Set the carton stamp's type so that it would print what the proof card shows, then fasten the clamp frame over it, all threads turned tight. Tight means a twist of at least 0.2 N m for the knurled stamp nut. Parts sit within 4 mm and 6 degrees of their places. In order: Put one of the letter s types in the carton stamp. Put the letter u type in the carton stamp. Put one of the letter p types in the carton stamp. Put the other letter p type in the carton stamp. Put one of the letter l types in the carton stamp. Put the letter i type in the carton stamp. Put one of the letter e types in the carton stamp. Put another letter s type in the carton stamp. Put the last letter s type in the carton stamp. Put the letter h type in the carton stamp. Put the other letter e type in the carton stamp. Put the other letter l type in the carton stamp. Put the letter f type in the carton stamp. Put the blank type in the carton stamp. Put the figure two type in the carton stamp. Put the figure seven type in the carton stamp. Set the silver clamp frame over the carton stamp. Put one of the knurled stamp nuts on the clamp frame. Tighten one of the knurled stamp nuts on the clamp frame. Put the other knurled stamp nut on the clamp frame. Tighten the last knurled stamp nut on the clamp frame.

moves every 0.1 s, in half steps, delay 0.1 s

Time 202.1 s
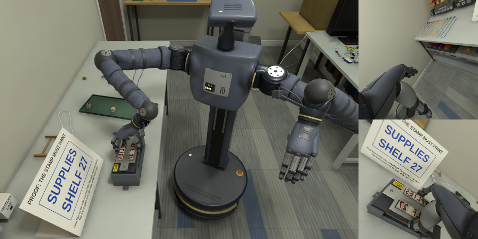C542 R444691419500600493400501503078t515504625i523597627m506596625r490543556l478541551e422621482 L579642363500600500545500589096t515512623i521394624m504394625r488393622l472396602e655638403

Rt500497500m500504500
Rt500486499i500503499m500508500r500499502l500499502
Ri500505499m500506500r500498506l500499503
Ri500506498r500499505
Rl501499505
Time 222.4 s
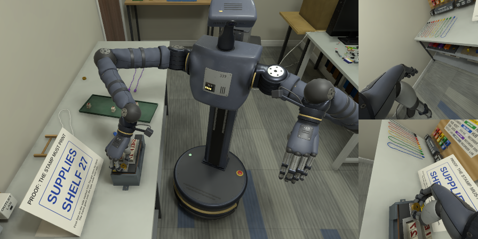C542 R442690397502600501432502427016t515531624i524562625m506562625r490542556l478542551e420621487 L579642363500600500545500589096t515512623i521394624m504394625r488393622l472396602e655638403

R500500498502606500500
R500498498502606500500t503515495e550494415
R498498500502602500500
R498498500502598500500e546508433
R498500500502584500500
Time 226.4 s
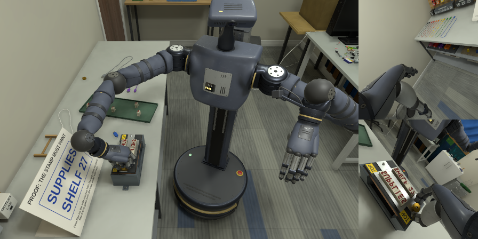C542 R442689397499600499593501537027t515526624i524567625m506568625r490541566l478539560e432635462 L579642363500600500545500589096t515512623i521394624m504394625r488393622l472396602e655638403

hold
hold
R500498500500500502500
hold
R500500500t500504500i500496500m501495500
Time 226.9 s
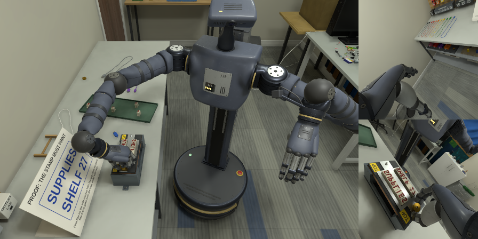C542 R442689397498600499592502539027t515526624i524567625m506568625r490541566l478539560e433635461 L579642363500600500545500589096t515512623i521394624m504394625r488393622l472396602e655638403

R498500500500504500500e498494500
R498500500500514500500t500504500i500496500m500495500e492494505
R498500500500524500500t499500500i500501500m500499499
R500502500500542500500t501513496i499495498m499492496r500500498l501500498
R498500500500564500500t503526490i498488496m499486494r500500497
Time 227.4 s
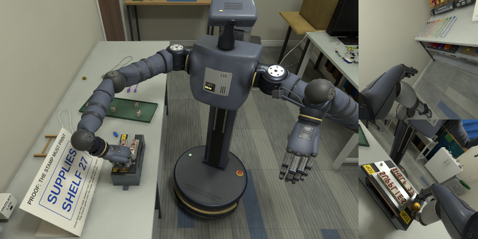C542 R442689397498600499596502527020t515529624i524564625m506565626r490541566l478539560e432634463 L579642363500600500545500589096t515512623i521394624m504394625r488393622l472396602e655637404

R498500500500582500500t504531487i498485495m499484493r500500497l501500497e453494575
R500498500500596500500r500500497
R500498500500604498500t503528488i497485495r500500497l500500498e457482594 Le502500500
R500498500498606498500t503526489i497486495m500486494r500500497l500500498
R500498500498602500500t503522491i497488496m500488495r500500497l500500498
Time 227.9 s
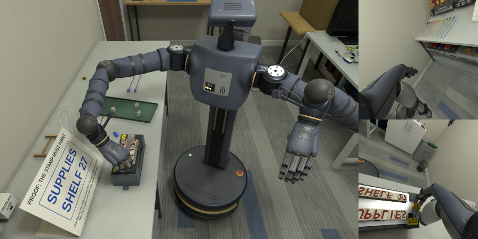C542 R442690397498600502585503447015t515533623i524563625m506562624r490541561l479540556e421633482 L579642363500600500545500589096t515512623i521394624m504394625r488393622l472396602e655637404

R500498500498592500500t502520493i498489497m500489496r500500497l500501498e485464558
R500498498498582498500t502517494i498490497m500491496l500501498e495450535 Le498504498
R500498498500574498500t501516495i498491497m500491497r500501498l500501498
R500498498500570500500t501515495i498492497m500492497r500501498l500501498
R500498500500570500500t501514495e502484502
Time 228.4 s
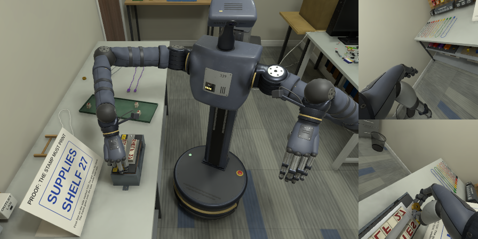C542 R442690397500600502523502403016t515532624i524563625m506562625r490541558l478541553e417622494 L579642363500600500545500589096t515512623i521394624m504394625r488393622l472396602e655638403

R500498500500570500500i499493498m499493497r499501499l500501499
R498500500500576500500t501515495
R498500498500582500500t502518494i498491497m500491496r499501499
R498500498500592500500t502520493i498490497r500501499
R498500498500602500500t501517494i498492497m500493497e527486429
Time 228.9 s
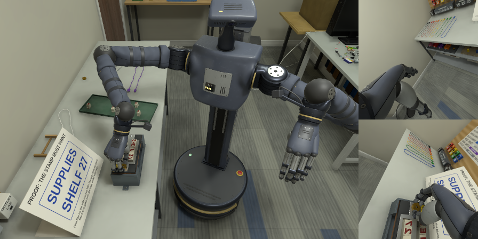C542 R442690397501600502455502411016t515532624i524562625m506562625r490542556l478542551e419619491 L579642363500600500545500589096t515512623i521394624m504394625r488393622l472396602e655638403

R498500498500608500500t501519494i498491497m499491497
R498498498502610500500t502520493i498491497e544492411
R498500498502608500500
R498500500502604500500
R498500500500592500500t502519494i498492498m500493497e540510438
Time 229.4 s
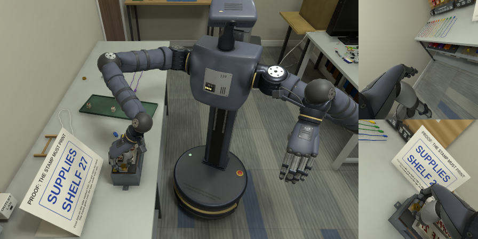C542 R442689397502600500401502486015t514531624i524562624m505561625r490543556l478542551e428618471 L579642363500600500545500589096t515512623i521394624m504394625r488393622l472396602e655638403

R498500500502576500500
R498500500502550500500t502518494i498493498
R498500502502522498500t502517495i499494498m501494497
R498500502500506498500t502515496
Ri499494498m500494498
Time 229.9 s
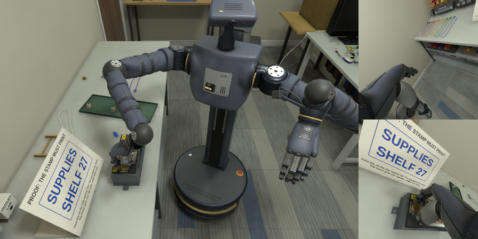C542 R442689397502600499406502533016t514531624i524562625m506562625r490543556l478542551e435621460 L579642363500600500545500589096t515512623i521394624m504394625r488393622l472396602e655638403

Rt502514496i499495498m500495498
R498500500500490500500t501507498i499498499m500498499
R498500500500476500500t500499500i500500501m501500500
R498500500500456500500t500498500i500501500m500501500
R498500500500438498500t500498500i500503500m500503500e475486536
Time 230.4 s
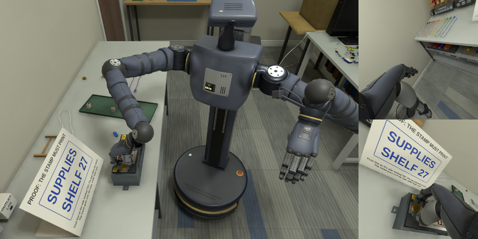C542 R442689397501600499403501522019t514529624i524563625m506562625r490543556l478542551e434620461 L579642363500600500545500589096t515512623i521394624m504394625r488393622l472396602e655638403

R500500500500420498500t500498500i500504500m500504500
R502500502500404500500i500503500m500503500e460486568
R502500502500394500500
R500500502500388500500
R500500502500390500500m500501500r500499502l500500502e462506586
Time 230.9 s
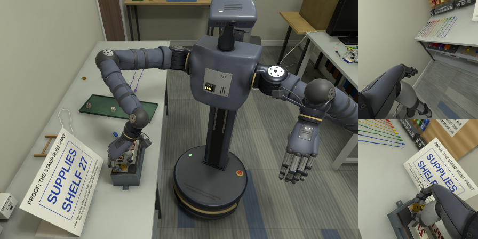C542 R442689397502600502417502444025t514526624i524566625m506567625r490543556l478542551e425618476 L579642363500600500545500589096t515512623i521394624m504394625r488393622l472396602e655638403

R500500502498398498500i500501500r500498506l501498505
R502498502498406498500r500499505l500499503e482496560
R500498502498416498500t501500500l501498505
R500498500500424498500r500500502
R498500498500430498500r500500502
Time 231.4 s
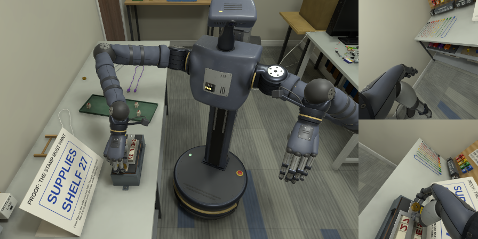C542 R442689398500600503490503401026t515526624i524567625m506567625r490541561l478540557e418618493 L579642363500600500545500589096t515512623i521394624m504394625r488393622l472396602e655638403

R498500498498432500500r500500502l500500502
R500500500498430500500r500500502e494544499
R500500500498428500500r500500502
R498500500500422500500
R500500500500414500500r500499501
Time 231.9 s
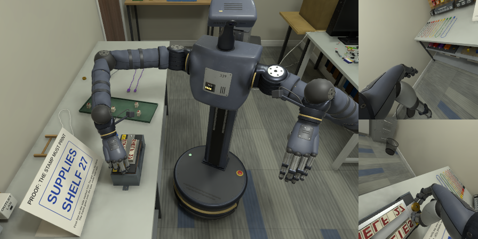C542 R442689398498600502552502415026t515526624i524567625m506567625r490541565l478539559e417627494 L579642363500600500545500589096t515512623i521394624m504394625r488393622l472396602e655638403

R502500500500406500500r500499501
R500502500500396500500e531524419
R500500500500392500500
R500500498500396500500e549504403
R500500500500406500500
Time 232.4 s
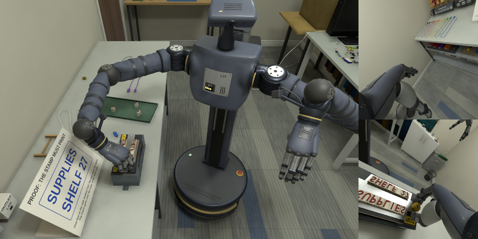C542 R442689397498600500599502489026t515526624i524567625m506567625r490540566l478539559e423634476 L579642363500600500545500589096t515512623i521394624m504394625r488393622l472396602e655638403

R500500500500422502500
R500500500500444504500
R498500500500472504500
hold
hold
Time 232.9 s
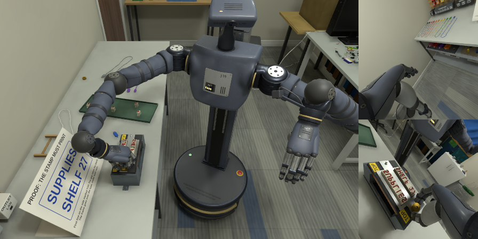C542 R442689397499600499592502539026t515526624i524567625m506567625r490540566l478539559e433635461 L579642363500600500545500589096t515512623i521394624m504394625r488393622l472396602e655638403

hold
R500500500500504500500t500505500i500496500m500495500
R500500500500508500500
R500500500500518500500t500505500i500496500m500495500
R498500500500530500500t500505499i500499500m500497499
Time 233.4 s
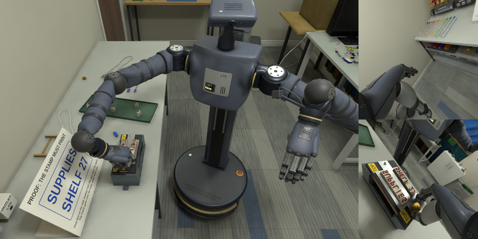C542 R442689397498600499594502535020t515529625i524564625m506564626r490540566l478539559e433635461 L579642363500600500545500589096t515512623i521394624m504394625r488393622l472396602e655638403

R498500500500552500500t502517494i499493498m500492496r500500498l501500498e468496543
R498500500500574500500t503527489i498488495m499487493r500500497
R500498502500592500500t503524491i498489496m499488494r500500497l501500497e450490585 Le504498502
R500498502500602498500i498487496m499487495r500500497
R500496500500606498500t503524491r500500497l501500498
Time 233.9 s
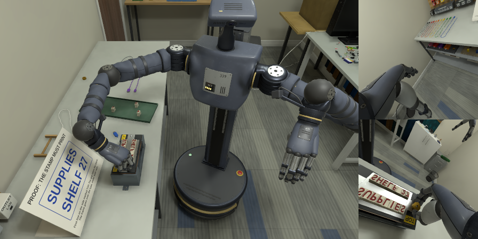C542 R442690397497600501596503474016t515532624i524564625m506563625r490540563l479539557e424634475 L579642363500600500545500589096t515512623i521394624m504394625r488393622l472396602e655637404

R500496500498604500500t503523491r500500497l500500498e471470581
R500498500498598500500t503522492i498488496m500489495r500500497l500500498
R500498500498588498500t502519494i498490497m500491496l500500498e490458545
R500498498498580498500t502517494r500501498l500501498 Le502500502
R500498498498574500500t502516495i498491497m500492497r500501498l500501498
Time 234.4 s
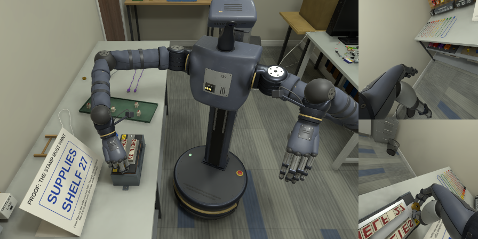C542 R442690397499600502541502409016t515532624i524563625m506562625r490540559l479540553e417627493 L579641363500600500545500589096t515512623i521394624m504394625r488393622l472396602e655637403

R500498500500570500500t502515495m500493497e508452499
R500498500502568500500t501515495i499492497r499501499l500501499
R500498498500572500500l500501499
R500498498500578500500t501516495r500501499e513480469
R500498498500584500500t502518494i498491498m500492497r500502499
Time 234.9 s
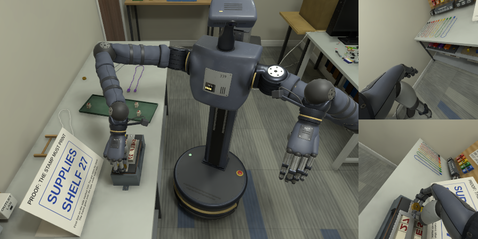C542 R442690397501600502477502403016t515531624i524563625m506562625r490541557l478541551e419617493 L579642363500600500545500589096t515512623i521394624m504394625r488393622l472396602e655638403

R498498498500596500500t502519494
R498498498500606500500t502520493e533486425
R498500498500610500500t502519494
R498500498502610500500t502518494i499492497m500493497e548498411
R496500498502606500500t502517495
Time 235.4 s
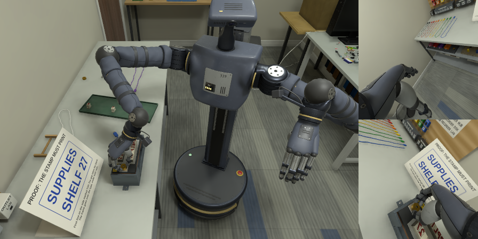C542 R442690397502600500409502459016t515531624i523562625m506562625r490543556l478541551e426613477 L579642363500600500545500589096t515512623i521394624m504394625r488393622l472396602e655638403

R496498498502600500500t502516495i499494498m500495498e546510429
R498498500502584500500
R498498500502564500500t503516495
R498500500502536500500
hold
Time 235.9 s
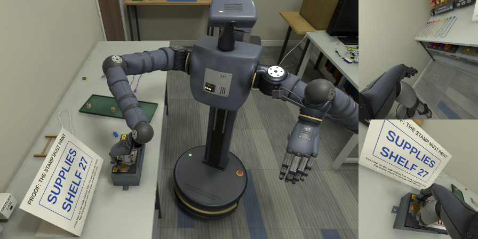C542 R442689397502600499405502531017t514530624i523562625m506562625r490543556l478541551e436616461 L579642363500600500545500589096t515512623i521394624m504394625r488393622l472396602e655638403

Rt504516495
hold
R498500500500498498500t503512497i499496499m500496498
R498498500500484498500t501503500i500499500m500499500
R498498500500468500500t500499500i500501500m500501500
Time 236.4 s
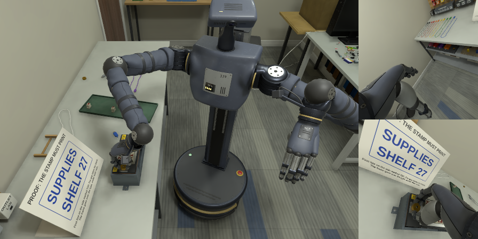C542 R442689397502600499405502531018t514530624i523562625m506562625r490543556l478541551e436617460 L579642363500600500545500589096t515512623i521394624m504394625r488393622l472396602e655638403

R498500500500448500500t500498500i500502500m500502500e481482530
R500500500502430498500t500497500i500504500m500504500
R500500502502412498500i500502500
R500502502500398500500i500501500m500503500r500500501l500500501e455494575
R500502504498390500500i500501500r500497503l500500503
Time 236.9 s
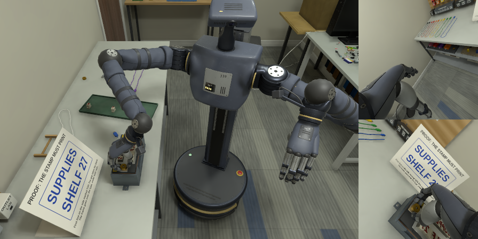C542 R442689397502600501404502471025t514526625i523566625m506566625r490543556l478541551e430614469 L579642363500600500545500589096t515512623i521394624m504394625r488393622l472396602e655638403

R502500504500388500500r500497504l500499503e456506589
R500500502500392500500t501500500i500501500r500499506l500500503
R500500500500398498500i500501500r500500505l501498504e476506565
R500500500498410498500r500500504e486496547
R500498500498424498500l500500502
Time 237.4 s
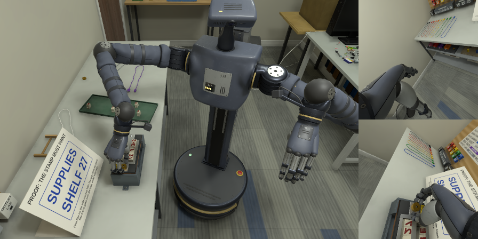C542 R442690397500600503471503404027t515525625i523567625m506568625r490540563l478540557e420615489 L579642363500600500545500589096t515512623i521394624m504394625r488393622l472396602e655638403

R498498500498432498500t500501500r500500502l500500502
R498498498498434498500e486546517
R498500498498434500500e485566511
R498502502500432500500e490574499
R498500502500430500500
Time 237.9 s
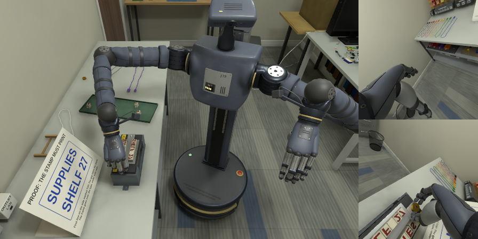C542 R442689397499600502533502406026t515526625i523567625m506568625r490540566l478539559e417622495 L579642363500600500545500589096t515512623i521394624m504394625r488393622l472396602e655638403

R498500500500420500500
R500500500500412500500
R502502500500402500500
R500502500500392500500e536518408
R500500498500390500500
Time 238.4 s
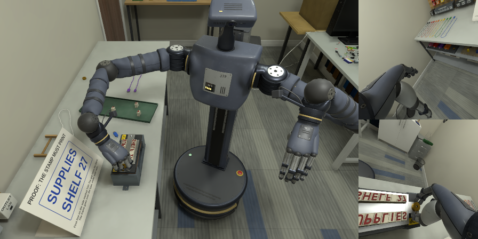C542 R442689398498600501591502458026t515526625i523567625m506568625r490540566l478539559e420634484 L579642363500600500545500589096t515512623i521394624m504394625r488393622l472396602e655638403

R502498498500398502500
R502500500500414502500e550496417
R500502502500430502500
R498500500500454502500
hold
